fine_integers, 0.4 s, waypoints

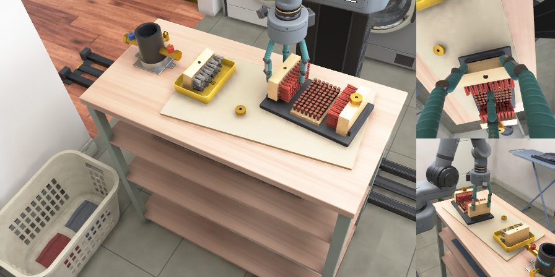R 431 27 101, 0 1 -100, -92 -40 0, 85. Base. Camera 1274 371 961, -49 -38 -78, -50 86 -10
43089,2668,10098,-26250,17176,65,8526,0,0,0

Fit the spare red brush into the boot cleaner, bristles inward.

43108,2661,9095,-26241,17175,57,7765,0,-25,1
